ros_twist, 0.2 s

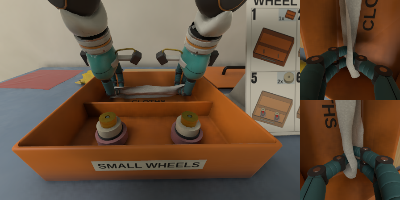R 509 -98 43, 47 -1 -88, 88 0 47, 0, tips 0 -5 146, 12 8 147, -12 7 147. L 506 102 44, 47 0 -88, -88 0 -47, 0, tips 0 6 146, 12 -9 148, -12 -9 148. Base. Head 0 32. Camera 198 0 199, 85 0 -53, 0 -100 0

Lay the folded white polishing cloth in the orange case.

right_twist: {linear: {x: -0.034, y: 0.001, z: -0.030}, angular: {x: 0.00, y: 0.13, z: 0.00}}
right_gripper: {position: 0.000}
right_thumb: {thumb_x: 0.000, thumb_y: 0.000, thumb_z: 0.000}
right_index: {index_x: 0.000, index_y: 0.000, index_z: 0.000}
right_middle: {middle_x: 0.000, middle_y: 0.000, middle_z: 0.000}
left_twist: {linear: {x: -0.035, y: 0.003, z: -0.029}, angular: {x: 0.00, y: 0.14, z: 0.00}}
left_gripper: {position: 0.000}
left_thumb: {thumb_x: 0.000, thumb_y: 0.000, thumb_z: 0.000}
left_index: {index_x: 0.000, index_y: 0.000, index_z: 0.000}
left_middle: {middle_x: 0.000, middle_y: 0.000, middle_z: 0.000}
cmd_vel: {linear: {x: 0.000, y: 0.000}, angular: {z: 0.00}}
head: {pan: 0.00, tilt: 0.00}
